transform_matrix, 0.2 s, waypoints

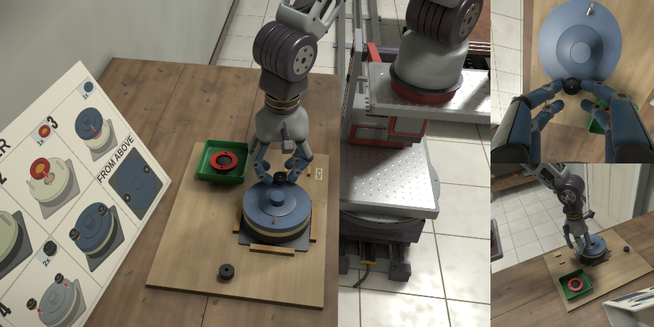R 720 -323 86, 0 1 -100, 25 -97 -1, 26, tips 19 -21 147, 18 21 146, -18 21 147, -18 -21 147. Base. Camera 1399 -283 720, -73 -11 -67, -15 99 0
matrix: 0.969 0.247 0.000 0.720 0.247 -0.969 0.006 -0.323 0.002 -0.005 -1.000 0.086; gripper: 0.026; thumb: 0.019 -0.021 0.147; index: 0.018 0.021 0.146; middle: -0.018 0.021 0.147; ring: -0.018 -0.021 0.147
base: 0.000 0.000 0.000

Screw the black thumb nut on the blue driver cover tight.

matrix: 0.909 0.417 -0.002 0.718 0.417 -0.909 0.005 -0.327 0.001 -0.006 -1.000 0.087; thumb: 0.018 -0.022 0.147; middle: -0.018 0.022 0.147
